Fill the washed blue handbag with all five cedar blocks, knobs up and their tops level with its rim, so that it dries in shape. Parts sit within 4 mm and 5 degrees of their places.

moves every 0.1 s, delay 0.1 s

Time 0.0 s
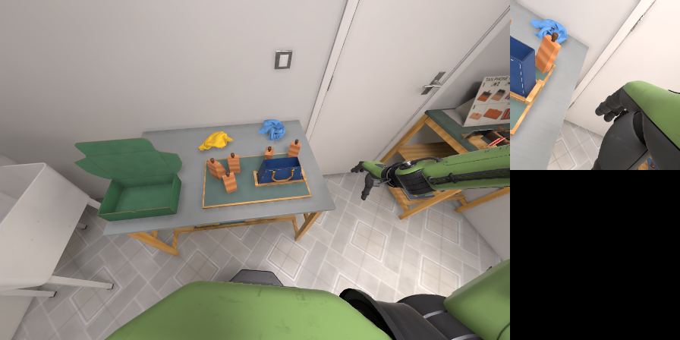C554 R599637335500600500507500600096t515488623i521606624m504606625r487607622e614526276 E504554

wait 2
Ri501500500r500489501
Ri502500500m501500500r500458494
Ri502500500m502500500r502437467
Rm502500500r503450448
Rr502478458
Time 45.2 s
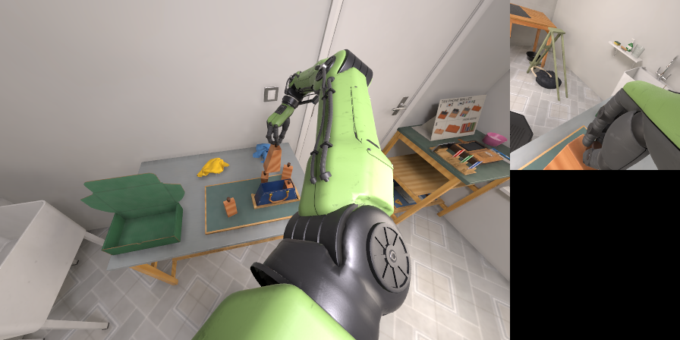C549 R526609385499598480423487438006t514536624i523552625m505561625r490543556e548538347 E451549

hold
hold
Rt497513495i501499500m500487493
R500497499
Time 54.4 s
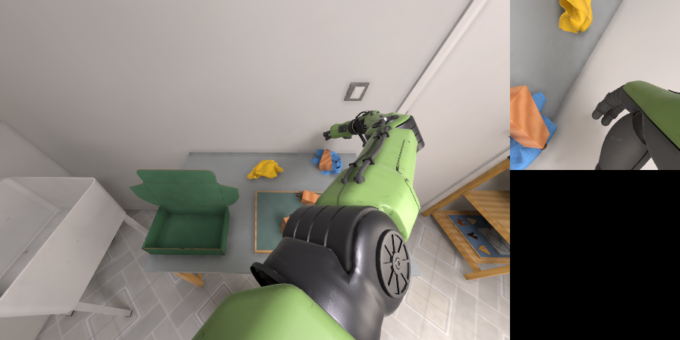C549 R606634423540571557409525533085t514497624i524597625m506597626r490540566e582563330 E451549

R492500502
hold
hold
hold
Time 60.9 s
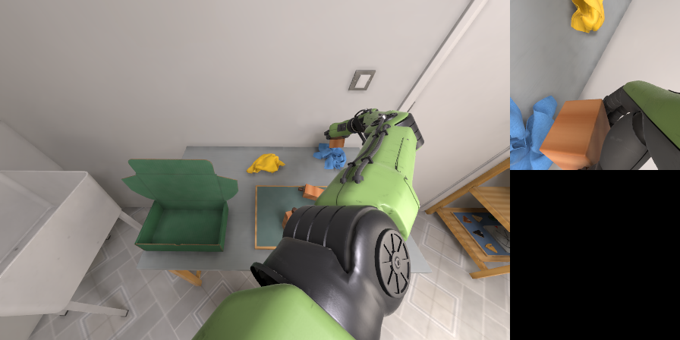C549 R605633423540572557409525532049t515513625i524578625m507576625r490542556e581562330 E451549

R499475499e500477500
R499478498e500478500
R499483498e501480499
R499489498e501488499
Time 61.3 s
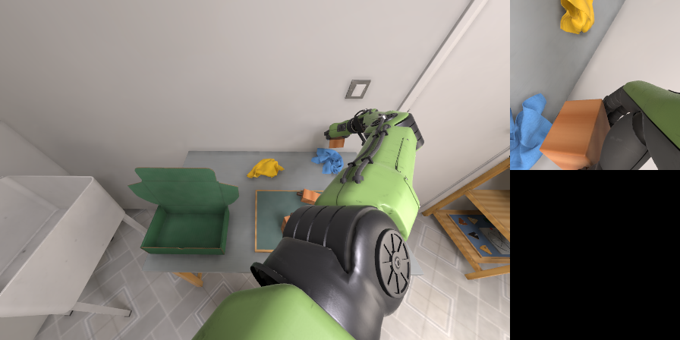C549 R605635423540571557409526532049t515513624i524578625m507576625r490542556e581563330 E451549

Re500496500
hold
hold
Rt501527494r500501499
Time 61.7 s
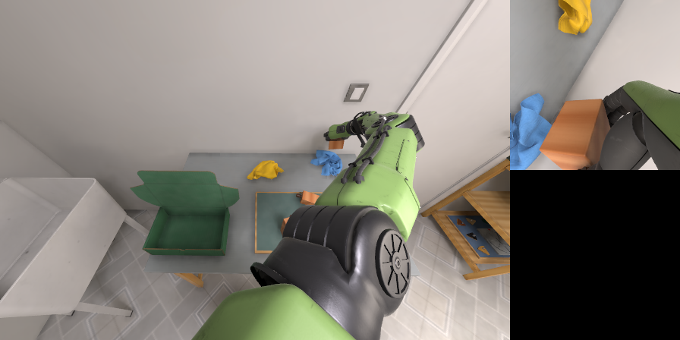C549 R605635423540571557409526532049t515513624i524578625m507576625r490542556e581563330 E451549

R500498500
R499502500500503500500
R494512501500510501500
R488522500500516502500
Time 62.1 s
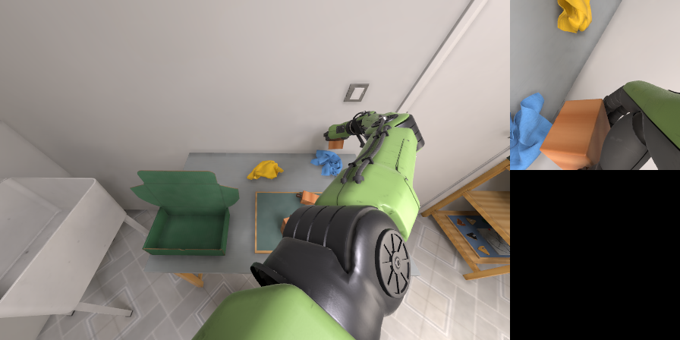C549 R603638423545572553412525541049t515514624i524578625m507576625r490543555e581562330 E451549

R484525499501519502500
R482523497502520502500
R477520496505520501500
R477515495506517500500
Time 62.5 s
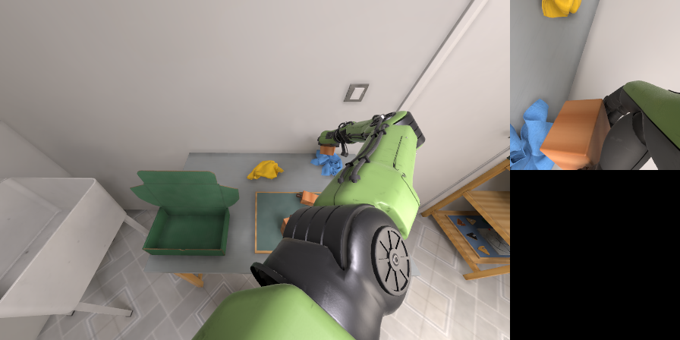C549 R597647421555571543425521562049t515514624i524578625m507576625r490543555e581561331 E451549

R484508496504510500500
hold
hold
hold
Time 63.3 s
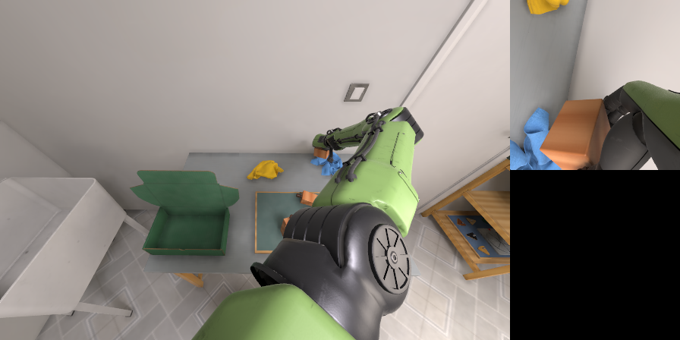C549 R593649420559570540430519569049t515514624i524578625m507576625r490543555e580560332 E451549

R500499500 B495500505
B484500515
B470499528
R500498498 B457499539
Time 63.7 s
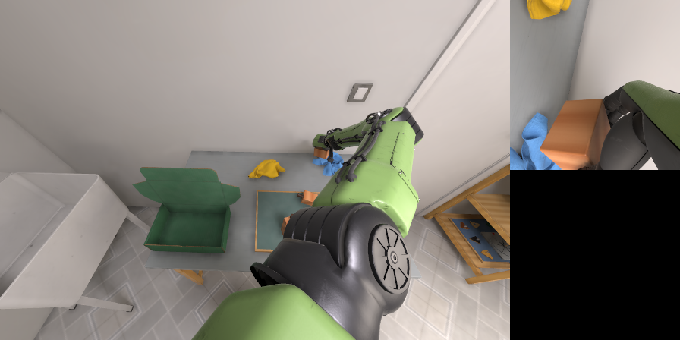C549 R594649420559570540430519569049t515514624i524578625m507576625r490543555e581560331 E451549

B447498547
R500498498 B440497554
B437497559
B438497557
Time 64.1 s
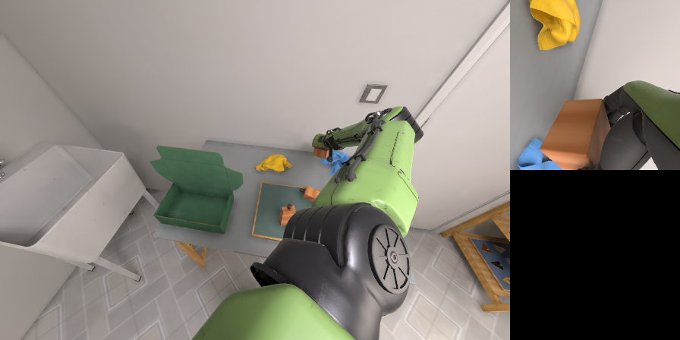C549 R593649421559570540430519569049t515514624i524578625m507576625r490543555e579560332 E451549

B443497553
B452498546
B464499535
R499501501 B477499522
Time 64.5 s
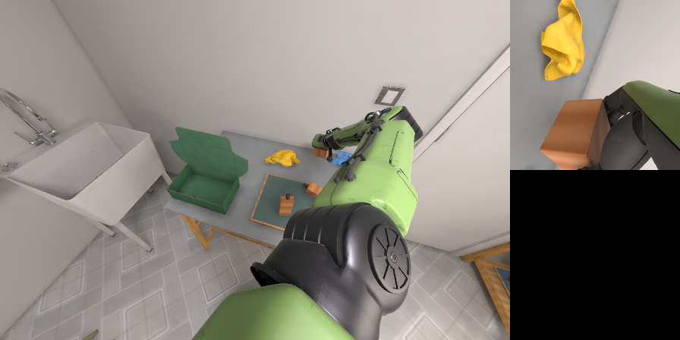C549 R592649421559570540430519569049t515514624i524578625m507576625r490543555e579560333 E451549

R499501502
R500500501
R500500501
hold
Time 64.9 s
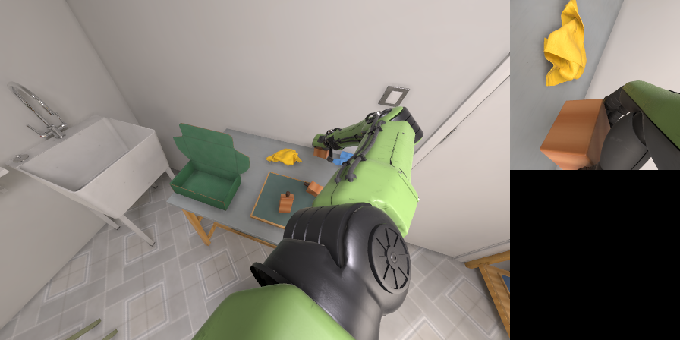C549 R593649420559570540430519569049t515514624i524578625m507576625r490543555e580560332 E451549

Rt500527495i499487498m499486496
hold
hold
R496501499500501500500
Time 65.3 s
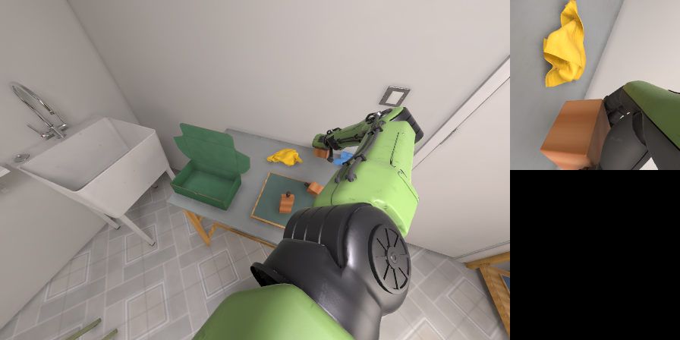C549 R593649420559570540430519569049t514514624i524578625m506576625r490543555e580560332 E451549

R482506494502504501500
R467510487504508502500
R459511481505508502500
R458509477505507502500
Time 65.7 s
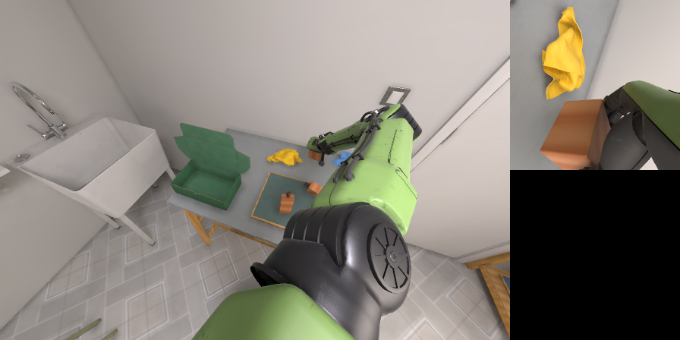C549 R580653415561569538437513577049t514514624i524578625m506576626r490543555e578558333 E451549

R459506475505505503500
R461503474504503503500
R462501473503502503500e504504496
R462499472502501503500
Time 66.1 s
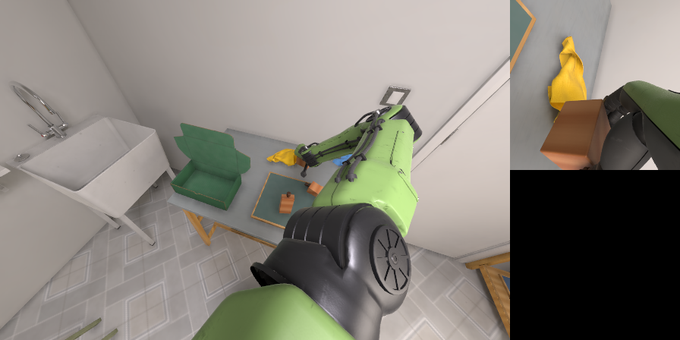C549 R565655405560570539440507580049t514514624i524578625m506576625r490543555e579560332 E451549

R462498472502501504500
R463498472502503504500
R464499472503506505500
R463499474502510505500
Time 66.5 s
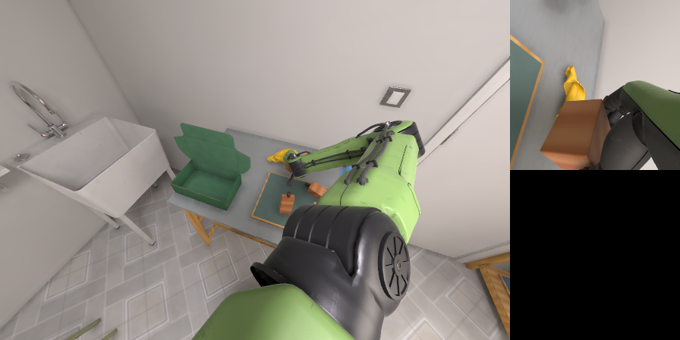C549 R550654393558572538444501583049t514514624i524578625m506576625r490543555e586572324 E451549

R464498479500513505500
R465498483498514504500
R470498487496512503500
R477499489495510502500
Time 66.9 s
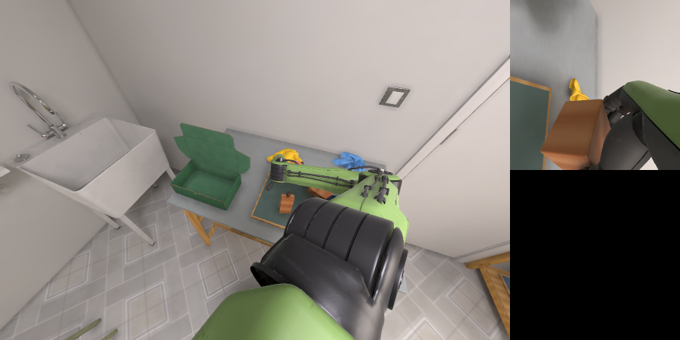C549 R536654385560576525461500592049t514514624i524578625m506576626r490543555e580598314 E451549

R488499493t502527495
R496499497
hold
R501500500
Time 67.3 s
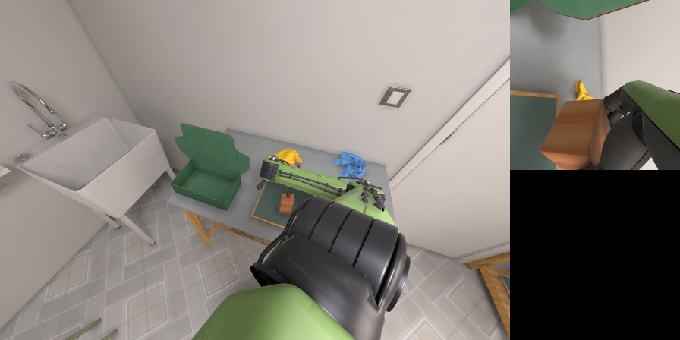C549 R533654383560577520465503594049t514514624i524578625m506576625r490543555e575604313 E451549

hold
R500504500e500504500
R500511500e500512500
R500519499e499520500
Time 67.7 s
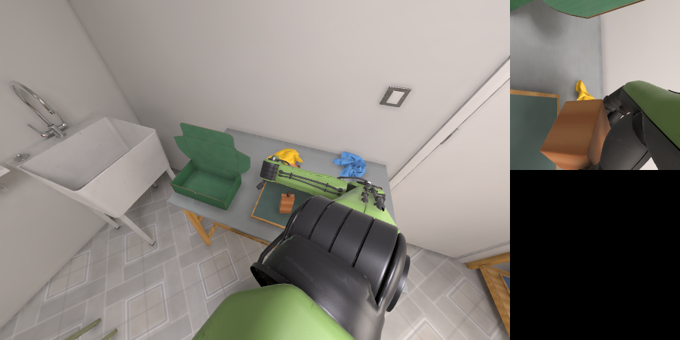C549 R533654384560577520465502594049t514514624i524578625m506576625r490543555e576602313 E451549

R500525500e499524499
R499528500e499526498
R499527499e498526499
R499525499e499524499
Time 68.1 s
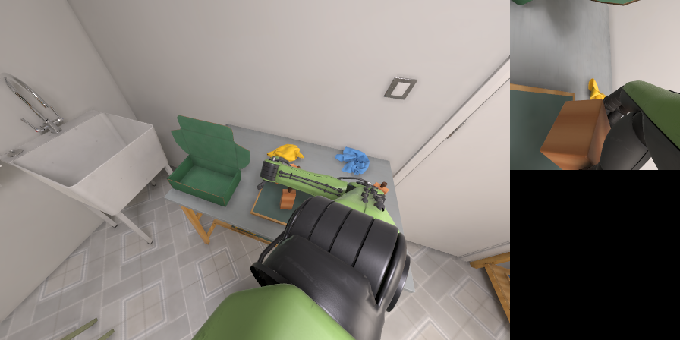C549 R533655383560578520465503594049t514514624i524578625m506576625r490543555e576604313 E451549

R499523499e499523500
R499522500e499523500
R499518500e500521502
R499511500t503527495e500515502
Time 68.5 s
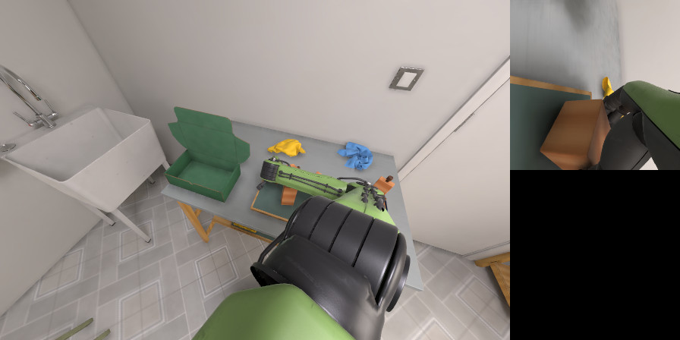C549 R533655384560578520465503594049t514514624i524578625m506576625r490543555e576604313 E451549

hold
hold
hold
hold
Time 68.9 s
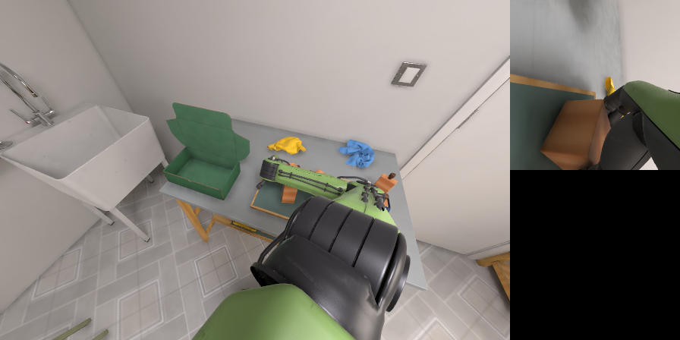C549 R533653384560577521465502594049t515513624i524578625m506576625r490543555e576603314 E451549

hold
Rt502515498i500493499m500492498
Rt500501500i500499500m500499500
Rt500499500i500501500m500501500
Rt500498500i500503500m500503500
Rt500497500i500504500m500504500
Rt500494500i500507500m500508500r500499502
Rt500488500i500514500m500515500r500499505
Rt501488500i500513500m500516500r500499506
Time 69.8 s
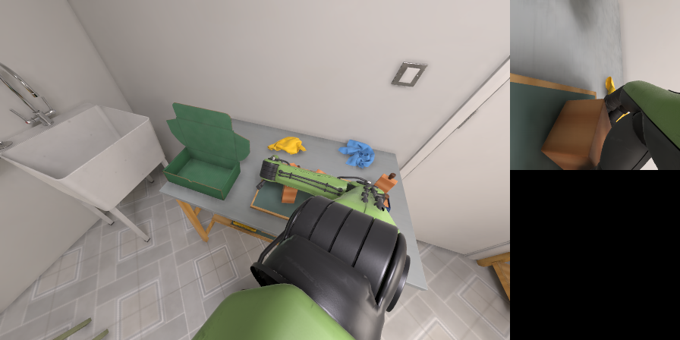C549 R533654384560577520465502594062t514507624i524585626m506583626r490542556e576603314 E451549

Ri500509500r500499505
Rr500499505
Rr500499504
Rr500499503
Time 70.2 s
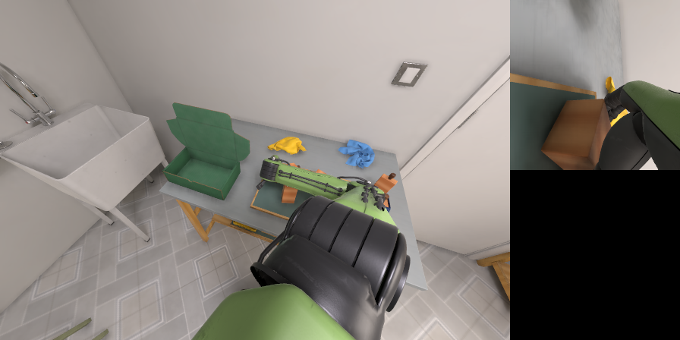C549 R533654384560577520465502594086t515497624i524597626m506597626r490541564e576603313 E451549

hold
hold
R500498500
R500493500e500492500
R500484500e500484500
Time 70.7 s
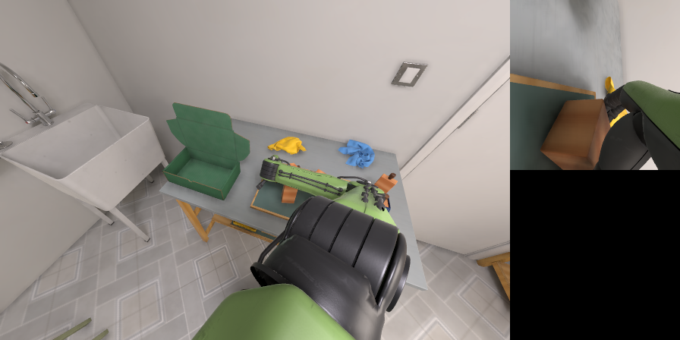C549 R533653383560577521465502594086t515496624i524597626m506597626r490540566e576603314 E451549

R500476500e500477500
R501472499e501474501
R501472500e501475501
R501474500e500476501
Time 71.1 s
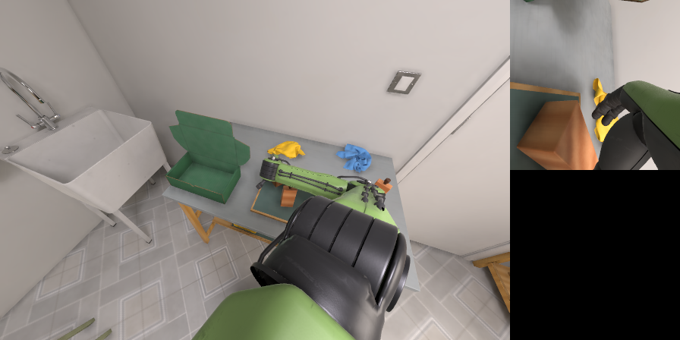C549 R533652384560577521465502594086t515496624i524597626m506597626r490540566e576603314 E451549

R500476500e500477500
R500479500e500478499
R500485500e499483498
hold
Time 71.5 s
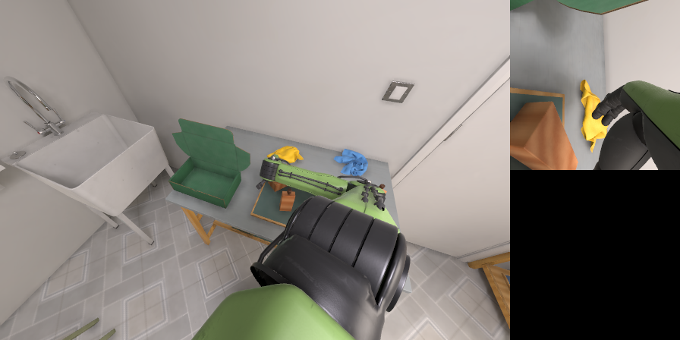C549 R533653384560577521465502594086t515496624i524597626m506597626r490540566e576603314 E451549

hold
hold
hold
hold
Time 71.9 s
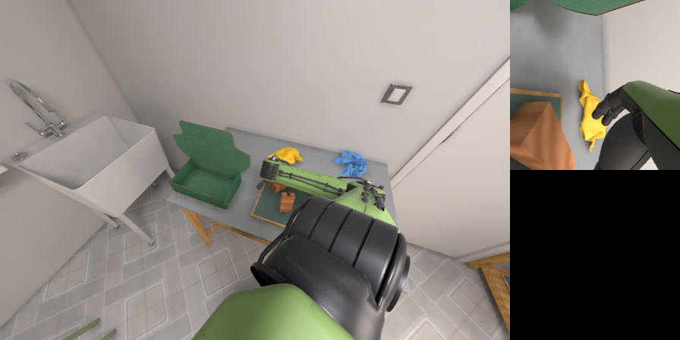C549 R533654383560577520465502594086t515496624i524597626m506597626r490540566e576603313 E451549

R505499500503494502500
R509500500505487504500
R509502499504482505500
R504503499500482506500
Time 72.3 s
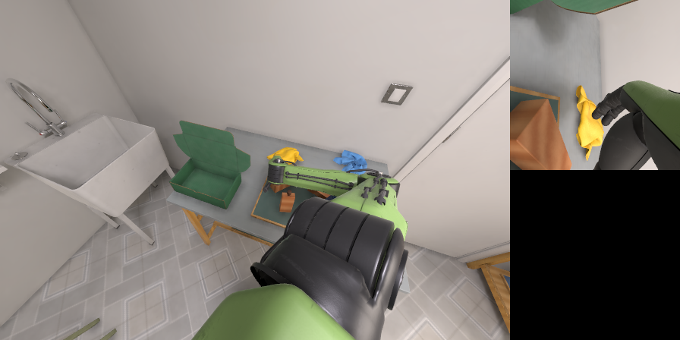C549 R535654384553578533451496587086t515496624i524597626m506597626r490540566e584589317 E451549

R500505503496482506500
R497506508493483506500
R495506514491485507500
R493505519489487508500
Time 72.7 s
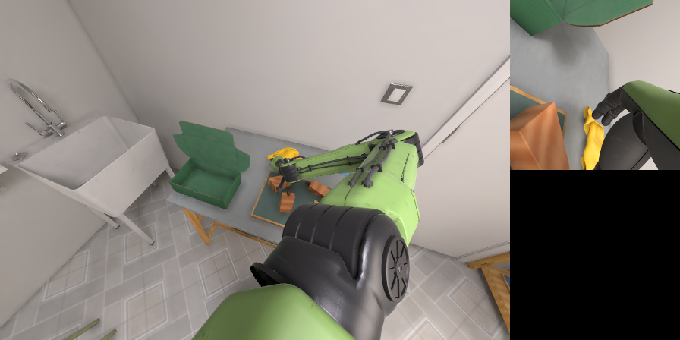C549 R534656388537585538432497573086t515496624i524597626m506597626r490540566e583565329 E451549

R493503520488489510500
R494501517487492511500
R497500512486495512500
R499500508485497512500
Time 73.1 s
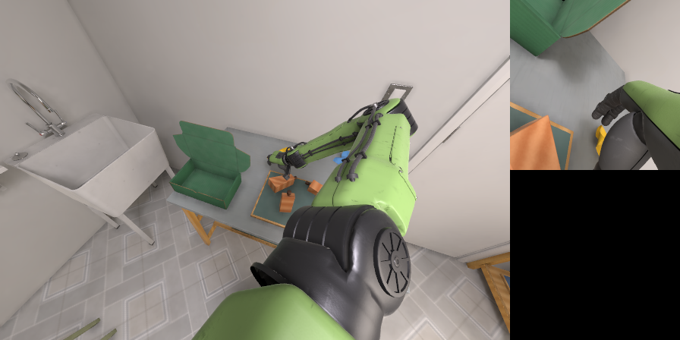C549 R531658394519595524423499564086t515496624i524597626m506597626r490540566e575555336 E451549

R502499503485500512500
R506498499485502512500
R509498496485503512500
R511499493485504512500
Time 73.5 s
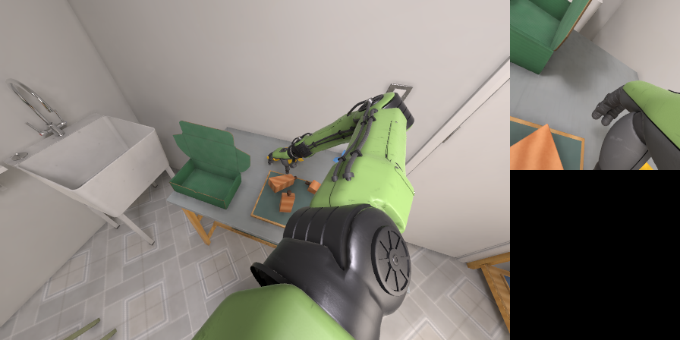C549 R533658394502600503425499566086t515496624i524597626m506597626r490540566e574555336 E451549

R512499492486506512500
R513500491487508512500
R514500491488509511500
R514500491489510511500
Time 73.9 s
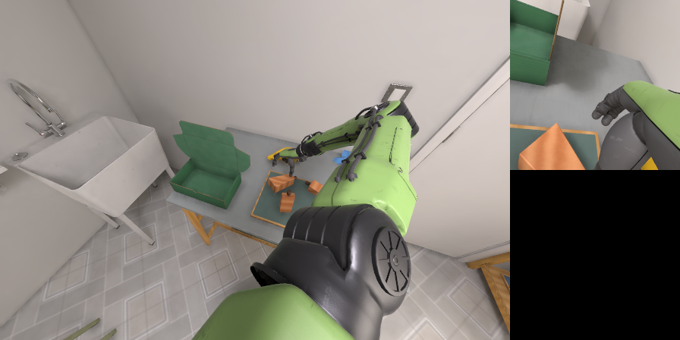C549 R537657390484597485432500573086t515496624i524597626m506597626r490540566e578559333 E451549

R513500493490511512500
R512500494491511512500
R510501497492512512500
R508501499492512512500
